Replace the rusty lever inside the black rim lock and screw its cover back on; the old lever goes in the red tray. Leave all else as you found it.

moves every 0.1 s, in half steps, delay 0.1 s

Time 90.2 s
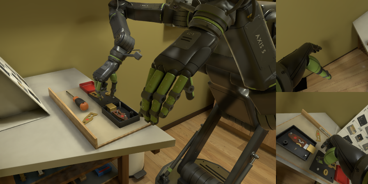C526 R472603444500600500426500433021t515521624i515572625m506543573r490540564l478539559e475532534 L516551343500600499579500561096t515512623i521394624m504394625r487393622l472396602e581562359

R556498431500508500500e486502397
R547498445500506500500
R533496459500504500500
R520498477
hold
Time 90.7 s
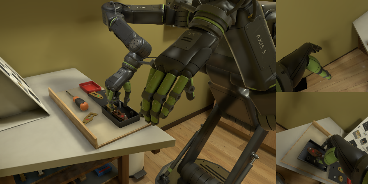C526 R485603427500600500421500438022t515521624i515572625m506543574r490540566l479539559e471533510 L516551343500600499579500561096t515512623i521394624m504394625r487393622l472396602e581562359

hold
R501498501
hold
R503504503
R504514504
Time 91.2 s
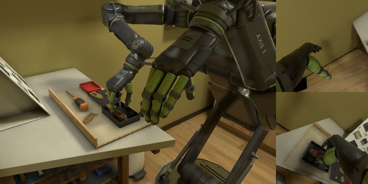C526 R486603426500600500421500438022t515521624i515572625m506543574r490540566l479539559e471533508 L516551343500600499579500561096t515512623i521394624m504394625r487393622l472396602e581562359

R504524504
R504530504
R503526503
R501518501
R499510501t500503500i500497500
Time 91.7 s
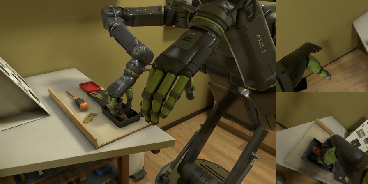C526 R487609427500600500422500438022t515521624i515572625m506543574r490540566l479539559e471537508 L516551343500600499579500561096t515512623i521394624m504394625r487393622l472396602e581562359

R499504501t501508499i501494499m500500498r500501498l500500499
R497502500t501512498i501490498m500500497r500500497l500500497
Rt500499500i500502500m500500501r500500501l500500501
Rt499496500i499504501r500500502
Rt499500500i500502501l500500502
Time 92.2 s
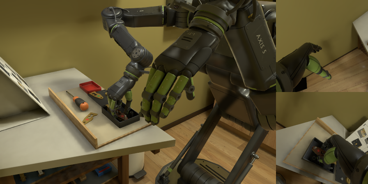C526 R486611426500600500422500438015t515525624i516567624m506543572r490540564l479539558e471538508 L516551343500600499579500561096t515512623i521394624m504394625r487393622l472396602e581562359

Rt500506499i500497500m500501499r500500499l500500499
Rt501511498i501492498m500500497r500500497l501500497
Rt501511498i501491498m500500497
Rt501511498i501490498m500500497r500500497l501501497
Ri501491498m500500497r500500497
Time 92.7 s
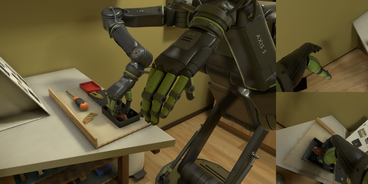C526 R486611426500600500422500438014t515526624i516566625m506543572r490540564l479539557e471538508 L516551343500600499579500561096t515512623i521394624m504394625r487393622l472396602e581562359

Rm500500497r500500497l500500498
Rm500500497r500500497l500500498
hold
Rm500500497r500501497l500501498
hold
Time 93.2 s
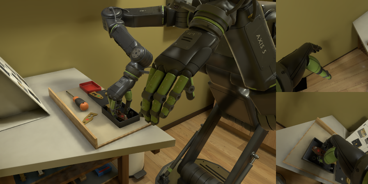C526 R486611426500600500422500438014t515526624i516566625m506544567r491540559l479540554e471538508 L516551343500600499579500561096t515512623i521394624m504394625r487393622l472396602e581562359

Rm500500497l500501498
R500500503m500501498r499501498
hold
hold
Rm500501499r500502499l500501499
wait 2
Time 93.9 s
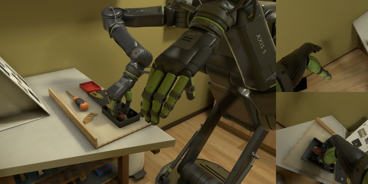C526 R486611426500600500422500438015t515526624i516566625m506545563r490543556l478542551e471538508 L516551343500600499579500561096t515512623i521394624m504394625r487393622l472396602e581562359

R501498501
R501496501
R501490501
R501484501
R501480501
R501474501
R501466501
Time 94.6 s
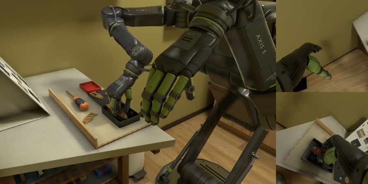C526 R486608427500600500422500438015t515526624i516566625m506545563r490543556l478542551e471537508 L516551343500600499579500561096t515512623i521394624m504394625r487393622l472396602e581562359

R501466501
R501470501
R503480500
hold
R501496501
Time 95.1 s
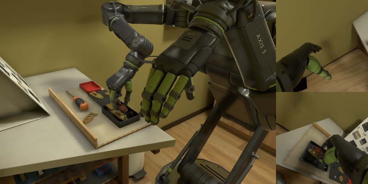C526 R486601427500600500421500438015t515526624i516566625m506545563r490543556l478542551e471533509 L516551343500600499579500561096t515512623i521394624m504394625r487393622l472396602e581562359

hold
hold
R494498514500502500500
R481498530500504500500
R466496549499506501500
R457496566499508501500
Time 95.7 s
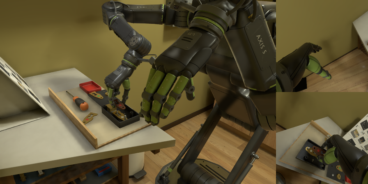C526 R483601431500600500420500440015t515526624i516566625m506545563r490543556l478542551e471533513 L516551343500600500579500561096t515512623i521394624m504394625r487393622l472396602e581562359

R449498578500508500500
R446498583500510500500
R444498585500510500500e527492594 Le499500499
R444496585500510500500
R444496585501510501500
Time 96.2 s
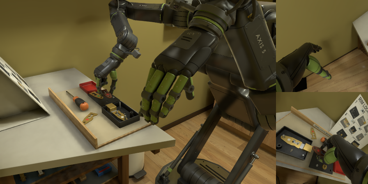C526 R468601453500600500415500447015t515526624i516566625m506545563r490543556l478542551e476532538 L516551343500600499579500561096t515512623i521394624m504394625r487393622l472396602e581562359

R444496585501510501500t499511497
R444498585500510500500
R444496582500510500500
R448496576500510500500
R455496570500510500500t502510498i501490497
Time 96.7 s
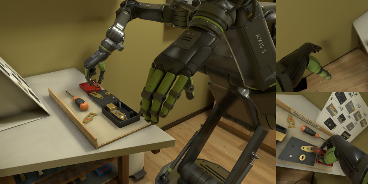C526 R452601476500600500411500455014t513527624i516567625m506545563r490543556l478542551e488533560 L516551343500600499579500561096t515512623i521394624m504394625r487393622l472396602e581562359

R467496553501506501500
R478496536501504501500
R489498518
hold
hold
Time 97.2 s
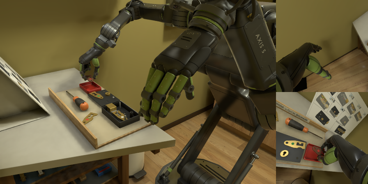C526 R445601487500600500409500459015t514526624i515566625m506545563r490543556l478542551e495534567 L516551343500600499579500561096t515512623i521394624m504394625r487393622l472396602e581562359

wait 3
R504496499
hold
R503496497
hold
hold
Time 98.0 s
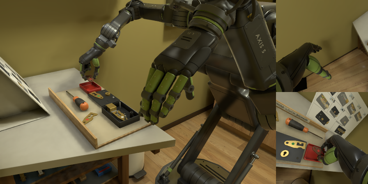C526 R445600486500600500409500459015t514526624i515566625m506545563r490543556l478542551e495534567 L516551343500600499579500561096t515512623i521394624m504394625r487393622l472396602e581562359

R503506500
R501516499500502500500
R501524499
R500528497499502501500
R501528499
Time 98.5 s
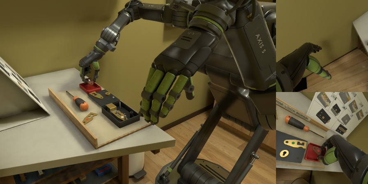C526 R445605486500600500408500460015t514526624i515566625m506545563r490543556l478542551e494535566 L516551343500600499579500561096t515512623i521394624m504394625r487393622l472396602e581562359

R503522500
R503516500
R503510500500500500500t501508498i501493498
Rt500503500i500498500
Rt500499500i500501500
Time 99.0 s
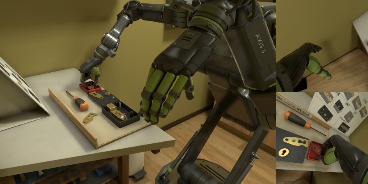C526 R445611486500600500408500461015t514526624i515567625m506545563r490543556l478542551e493535565 L516551343500600499579500561096t515512623i521394624m504394625r487393622l472396602e581562359

Rt500499500i500501500
Rt500499500
hold
hold
R501490499
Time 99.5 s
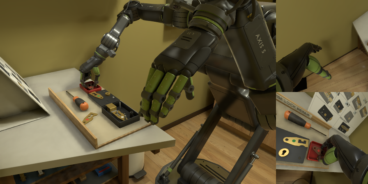C526 R445611486500600500408500461017t514525624i515568625m506545563r490543556l478542551e493535565 L516551343500600499579500561096t515512623i521394624m504394625r487393622l472396602e581562359

R501482499
R503470500t500499500i500499500m500500501r500499501l500500501
R503462500501500499500t501499500i500501500m500499505r500498504l500498504
R503460500m500498507l500499503
R504466499m500498508r500499507l500499504
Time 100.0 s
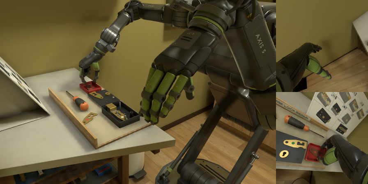C526 R445604486500600500408500461017t514524624i515569625m506544566r490541558l478541553e494535566 L516551343500600499579500561096t515512623i521394624m504394625r487393622l472396602e581562359

R503480497m500499504r500499505l500500503
R501492499m500499503r500499504l500500503
Rm500500502r500500502
Rr500500502l501500502
Rl501498502
Rt500496501i499505502
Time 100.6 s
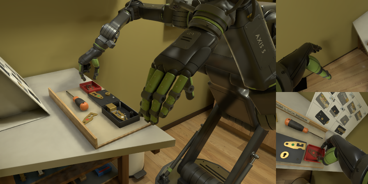C526 R445601486500600500408501461017t515524624i515570625m507543573r490540565l478540558e494534566 L516551343500600499579500561096t515512623i521394624m504394625r487393622l472396602e581562359

Rt500485502i499517502m500501501l500499501
R503496500t500473501i500527500
Rt501470498i501528497
Rt500479497i501519497m500500501
Rt500489497
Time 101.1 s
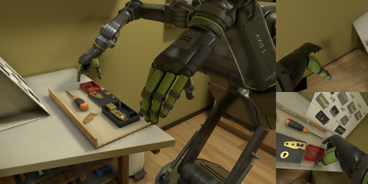C526 R445601486500600500408501461063t515495625i515601625m507544574r490540566l478539559e494534567 L516551343500600499579500561096t515512623i521394624m504394625r487393622l472396602e581562359

hold
hold
R505498490500504500500t500505501i500495501
R508500476499508501500t500515501i500488501
R509502459500514500500t500516499i500488500
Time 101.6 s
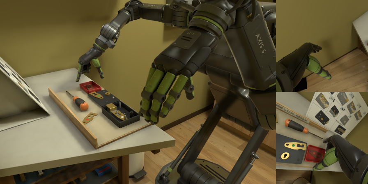C526 R445601484500600500407500463065t515491624i515600626m507543574r490540566l478539559e494534566 L516551344500600499579500561096t515512623i521394624m504394625r487393622l472396602e581562359

R512502447500518500500t500513495e454488442 Le500502500
R515502436500522500500t500510489i500491488
R517502432500524500500t501511484i501488482
R518504430500524500500t501511487i501490484
R517504432500524500500t500506493i501492493
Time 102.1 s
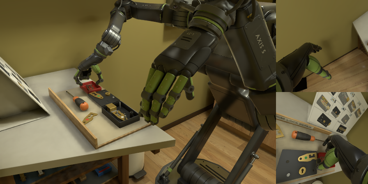C526 R448602468500600500402500481032t516514611i516579611m507543574r490540566l478539559e482532550 L516551343500600499579500561096t515512623i521394624m504394625r487393622l472396602e581562359

R517502432500524500500t500503498i500497499
R517504432501524501500t500502500i500499500
R515502430500524500500t500505499i500498499m500500498r500500499l501500499
R517504432500524500500t500501500m499500500r500500501l501500500
R517504432500524500500t500502499i500496499m500500499r500500499l501500499
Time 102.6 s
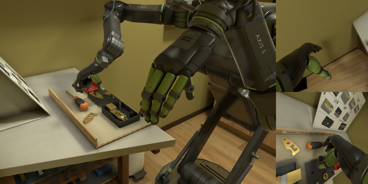C526 R452604449500600499400500504023t516521606i516574607m507543574r490540565l479539559e472533525 L516551343500600499579500561096t515512623i521394624m504394625r487393622l472396602e581562359

R517504432500524500500t501503499i501494499m500500497r500500497l500500498
R517504432500524500500t500499500i500499500m500500501r499500500l500500501
R516504434500522500500t500502500i500499500m500501500r500501500l500500501
R515506441500520500500t500499501i499504501m500500502r500500502l500500502
R511506452500518500500
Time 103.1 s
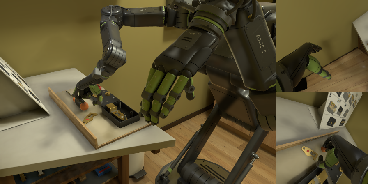C526 R456606430500600500404500527019t516523606i517570607m506544573r490540565l479539559e471536500 L516551343500600499579500561096t515512623i521394624m504394625r487393622l472396602e581562359

R507508469500512500500
R504508483500506500500t500499500
hold
hold
R501498501
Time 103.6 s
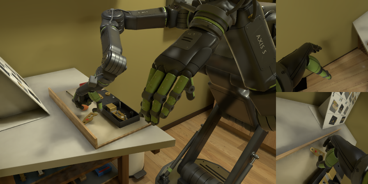C526 R457608424500600500406500534022t516521606i517573607m506543574r490540566l479539560e474538490 L516551343500600499579500561096t515512623i521394624m504394625r487393622l472396602e581563359

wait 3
R500498503
hold
R500498503
hold
hold
R501508501
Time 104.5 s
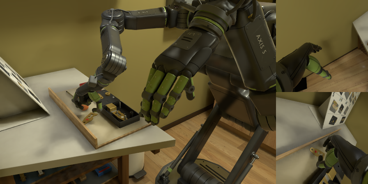C526 R456608424500600500406500534022t516521606i517573607m506543574r490540566l479539560e474538490 L516551343500600499579500561096t515512623i521394624m504394625r487393622l472396602e581563359

R500520503
R499528501
R500528500
R501520501
R501514501500498500500
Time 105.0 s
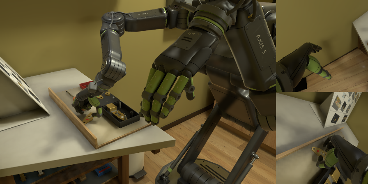C526 R456613424500600500406500534022t516521606i517573607m506543574r490540566l479539560e474541489 L516551343500600499579500561096t515512623i521394624m504394625r487393622l472396602e581563359

hold
hold
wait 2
R501498501
R501502501
R501506501
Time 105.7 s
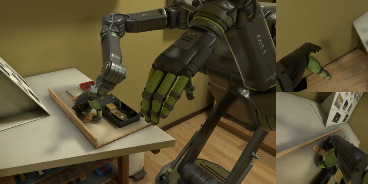C526 R456616424500600500406500533022t516521606i517573607m506543574r490540566l479539560e474542489 L516551343500600499579500561096t515512623i521394624m504394625r487393622l472396602e581563359

R501508501
R501508501
R501496501i500500501
hold
hold
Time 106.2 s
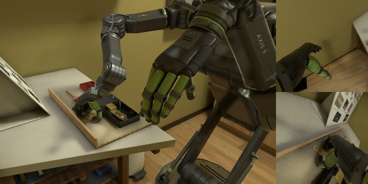C526 R456616424500600500406500533022t516521606i517573607m506543574r490540566l479539560e474543489 L516551343500600499579500561096t515512623i521394624m504394625r487393622l472396602e581563359

hold
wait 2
Rt501505500i501495500
hold
Ri500495500
Rt499497500i500495500
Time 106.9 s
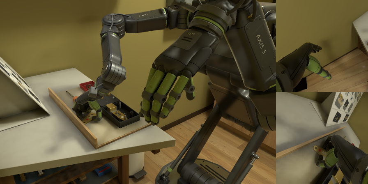C526 R456616424500600500406500533017t517525606i517569608m506543574r490540566l479539560e474543489 L516551343500600499579500561096t515512623i521394624m504394625r487393622l472396602e581563359

Ri500495500
Rt500498500i500499500
R501500501t500503499i500499499m500500499r500500499l500500499
Rt500505499i500498498m500500497r500500497l501500497
Rt500505499
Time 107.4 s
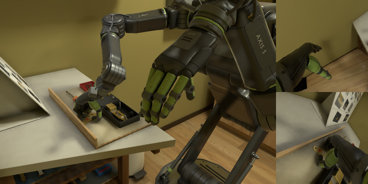C526 R456617424500600500406500533015t517524606i518565607m506543573r490540565l478539559e474543489 L516551343500600499579500561096t515512623i521394624m504394625r487393622l472396602e581563359

Ri501495499m500500497r500500497l501500497
Rt501504499i501494498m500500497r500500497l500500498
R500500503i501493498m500500497l500500498
Rt500505498i501493497m500500497r500500497l500501498
hold
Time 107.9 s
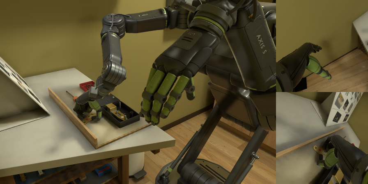C526 R456616424500600500406500533014t517525607i517566608m506543568r490540560l479539555e474543489 L516551343500600499579500561096t515512623i521394624m504394625r487393622l472396602e581563359

Rm500500497r500501497l501501498
hold
Rm500500497l500501498
hold
Rm500501498r499501499
R501498501
hold
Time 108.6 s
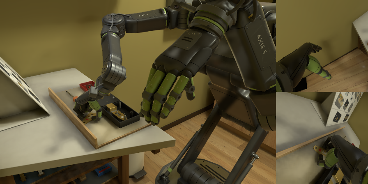C526 R456616424500600500406500533015t517525607i517566608m506544563r490541557l478541552e474543489 L516551343500600500579500561096t515512623i521394624m504394625r487393622l472396602e581563359

R500492503m500501500r500501499l500501499
R500484503
R501474501
R503462500
R503460500
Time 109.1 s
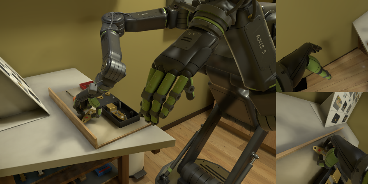C526 R456613424500600500406500533015t517526607i517566608m506545563r490542556l478542551e474541489 L516551343500600499579500561096t515512623i521394624m504394625r487393622l472396602e581563359

R501466501
R501478504
hold
hold
hold
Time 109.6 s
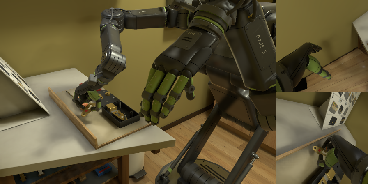C526 R456607424500600500406500533015t517526607i517566608m506545563r490542556l478542551e473538490 L516551343500600499579500561096t515512623i521394624m504394625r487393622l472396602e581563359

R511498501499492501500
R523498501499480501500
R537496505499466501500
R548496508497454500500
R558496508497446500500
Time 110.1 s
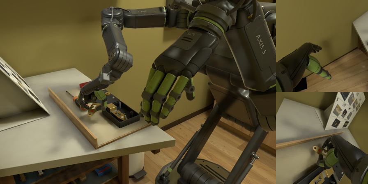C526 R462607424500600499401500515015t517526607i517566608m506545563r490542556l478542551e473537493 L516551343500600500579500561096t515512623i521394624m504394625r487393622l472396602e581563359

R562496506497440500500
R565498506497438500500
R565498506497440500500
R559500506499446499500
R548500506499456499500
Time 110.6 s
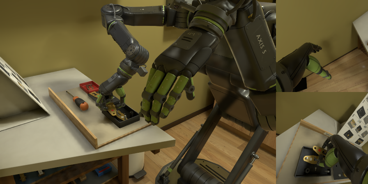C526 R479607426501600497409500459015t517526607i517566608m506545563r490542556l478542551e471535504 L516551343500600500579500561096t515512623i521394624m504394625r487393622l472396602e581563359

R532502503499470499500
R520502504499482499500
hold
R504500502500498500500
hold
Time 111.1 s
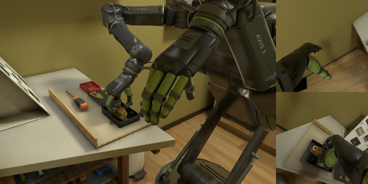C526 R486607426503600497419500441015t517526607i517566608m506545563r490542556l478542551e471535508 L516551343500600499579500561096t515512623i521394624m504394625r487393622l472396602e581563359

hold
R501498499497498497500
R503500500495496494500
R501502501496496496500
R501504501497498497500
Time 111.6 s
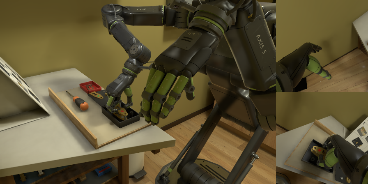C526 R486608426505600495420501440015t517526607i517566608m506545563r490542556l478542551e471535510 L516551343500600499579500561096t515512623i521394624m504394625r487393622l472396602e581563359

R503504500
R503504500
R501504501
R501504501
R501506501
